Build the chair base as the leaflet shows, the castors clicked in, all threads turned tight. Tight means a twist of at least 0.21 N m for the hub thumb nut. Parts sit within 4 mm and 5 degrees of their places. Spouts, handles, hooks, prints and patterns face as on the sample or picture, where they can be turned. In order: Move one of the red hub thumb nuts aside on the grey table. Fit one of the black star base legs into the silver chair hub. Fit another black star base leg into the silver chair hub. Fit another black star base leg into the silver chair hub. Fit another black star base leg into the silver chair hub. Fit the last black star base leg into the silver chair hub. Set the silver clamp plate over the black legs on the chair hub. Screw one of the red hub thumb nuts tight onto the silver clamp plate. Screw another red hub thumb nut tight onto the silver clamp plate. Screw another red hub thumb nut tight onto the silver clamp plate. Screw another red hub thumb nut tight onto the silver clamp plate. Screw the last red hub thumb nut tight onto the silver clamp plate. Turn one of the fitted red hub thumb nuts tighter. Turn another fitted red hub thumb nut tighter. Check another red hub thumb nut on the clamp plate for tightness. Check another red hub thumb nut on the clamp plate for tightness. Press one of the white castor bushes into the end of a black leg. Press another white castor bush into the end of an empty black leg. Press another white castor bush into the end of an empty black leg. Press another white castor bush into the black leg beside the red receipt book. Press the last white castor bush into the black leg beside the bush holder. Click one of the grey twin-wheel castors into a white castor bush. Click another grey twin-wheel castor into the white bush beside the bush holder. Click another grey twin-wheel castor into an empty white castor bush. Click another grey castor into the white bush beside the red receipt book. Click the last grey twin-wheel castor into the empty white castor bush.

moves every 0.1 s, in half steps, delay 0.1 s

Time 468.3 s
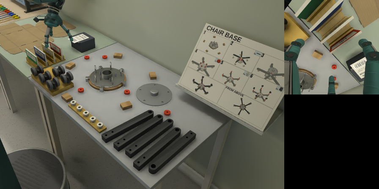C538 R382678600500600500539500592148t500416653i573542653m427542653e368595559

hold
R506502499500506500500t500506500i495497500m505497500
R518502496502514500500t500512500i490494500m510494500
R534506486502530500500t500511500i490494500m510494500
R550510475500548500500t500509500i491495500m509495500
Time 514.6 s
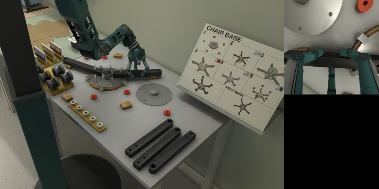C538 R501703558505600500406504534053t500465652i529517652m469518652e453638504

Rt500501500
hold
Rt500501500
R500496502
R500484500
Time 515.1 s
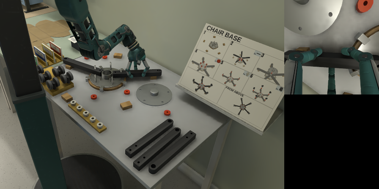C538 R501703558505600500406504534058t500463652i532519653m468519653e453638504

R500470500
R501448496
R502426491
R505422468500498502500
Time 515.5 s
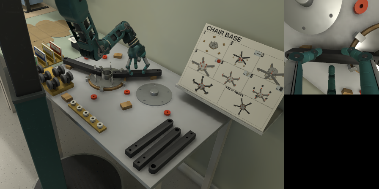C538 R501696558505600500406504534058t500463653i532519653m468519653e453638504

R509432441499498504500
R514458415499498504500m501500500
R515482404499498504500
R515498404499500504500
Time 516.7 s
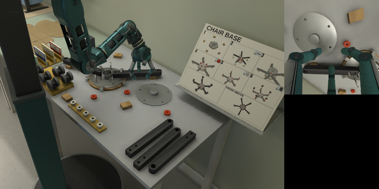C538 R506685528500600500406500533057t500463653i532519653m468518652e447643485

B488500519
R498500500 B477499538
R494498499 B470499551
B470499552
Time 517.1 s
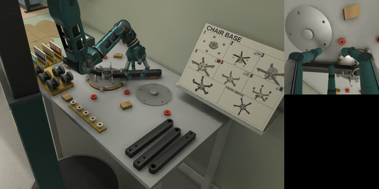C538 R496685531500600500403500526057t500463653i532519653m468518652e442643484

B475499542
B485500525
B501500513
B519500519
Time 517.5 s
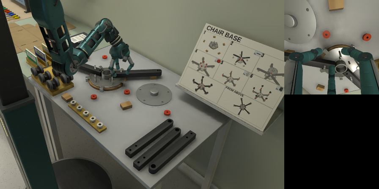C538 R480684533501600501401501516057t500463653i532519653m468518652e431643481

B533501536
B540501547
B536501542
B522500527
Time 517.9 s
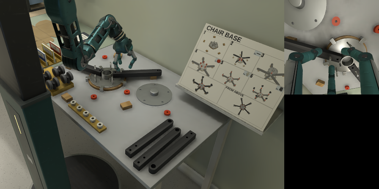C538 R483685550500600500400500505057t500463653i532519653m468518652e438643490

B507500505
B500500482
R495494489 B499500462
R503498495500502500500 B500500447
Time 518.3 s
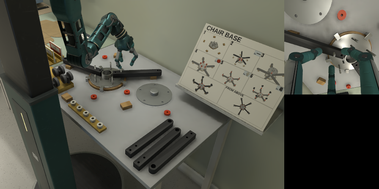C538 R485685552500600500400500505057t500463653i532519653m468518652e441643495

B501500437
B502500434
B502500439
B502500449
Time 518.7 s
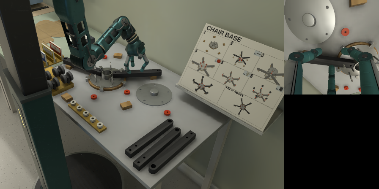C538 R500685540500600500403500524057t500463653i532519653m468518652e445643492

B501500465
R498500500 B500500483
hold
R499502504
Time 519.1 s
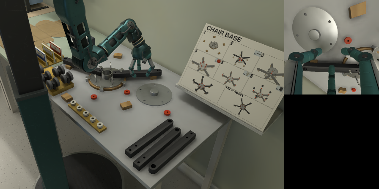C538 R506685532500600500406500533057t500463653i532519653m468518652e448643489

hold
hold
hold
R502502483500502500500
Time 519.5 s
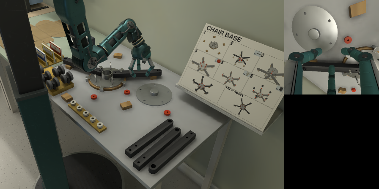C538 R506685533500600500405500533057t500463653i532519653m468518652e448643489

R506506462500504500500
R508510435500506500500
R511512413500510500500
R513512401500512500500
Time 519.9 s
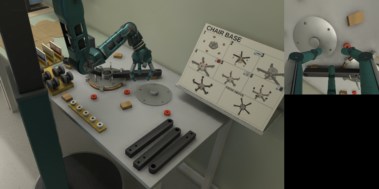C538 R507686523500600500407500536057t500463653i532519653m468518652e445644485

R513514395500514500500
R513516393500518500500
R515516392498520498500
R515514394498518498500
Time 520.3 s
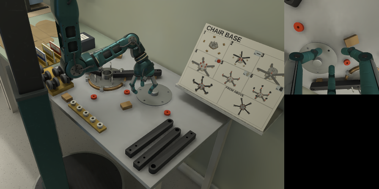C538 R510690500499600501412499547057t500463653i532519653m468518652e438644479

R515514394498518498500
R515514392498520500500
R515516392498520500500
R515516394498518498500
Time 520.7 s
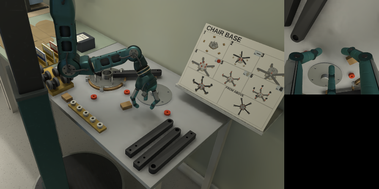C538 R513693478499600501419499559057t500463653i532519653m468518652e434644479

R515514394498516498500
R514512396498514500500
R513512405498510500500
R512510428498508498500
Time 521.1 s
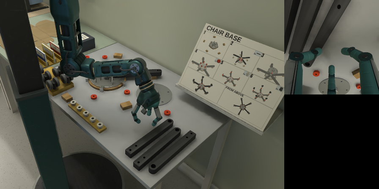C538 R515696455500600501426499567057t500463653i532519653m468518652e438644481

R507506451
R504502474
R500502492
R500500500500500500500
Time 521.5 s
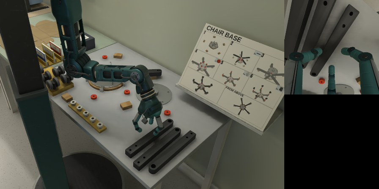C538 R517697446500600500428500569057t500463653i532519653m468518652e442644480

hold
hold
R504508499
R506520501
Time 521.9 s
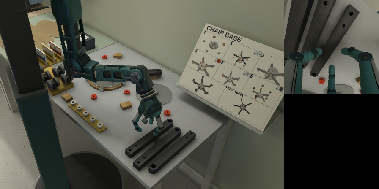C538 R517697446500600500428500569057t500463653i532519653m468518652e442644480

R504536501
R502548502
R500542502
R500528500
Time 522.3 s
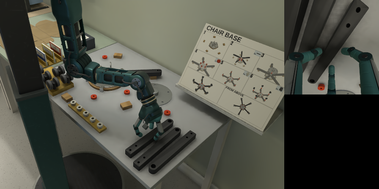C538 R518705446500600500428500569057t500463653i532519653m468518652e443644480

R500514500
R500506500
hold
R498500500
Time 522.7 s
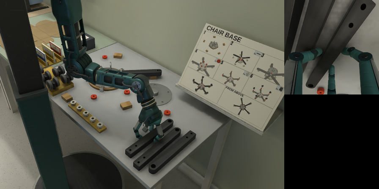C538 R518708446500600500428500569057t500463653i532519653m468518652e443644479

Rt500503500i497498500m502499500
Rt500509500i492495500m507496500
Rt500513500i489494500m510494500
Rt500503499i498499499m502499499
Rt500504498i495497497m504497498
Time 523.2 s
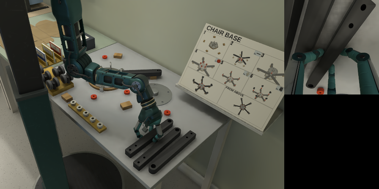C538 R518708446500600500428500569046t500469653i527516653m473516653e443644480

Rt500509495i489494494m510494495
Rt500512495i487492494m513493494
Ri490494496m510494496
Rt500516495i491494497m509494497
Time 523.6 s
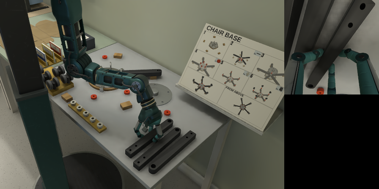C538 R518708446500600500428500569040t500467652i523513650m477513650e443644480

Rt500515496i493495498m507495498
Ri493494498m506495498
R500496500t500515495i493494497m506494497
R500484500i493493497m506494497
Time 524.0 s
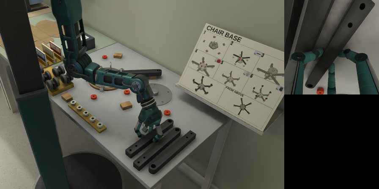C538 R518708446500600500428500569039t500467653i522513651m478513651e443644480

R502468500i494493497m506493497
R500452500i494493497m505493498
R499440504i495492497m505493498
R494428518i495492497m505492497
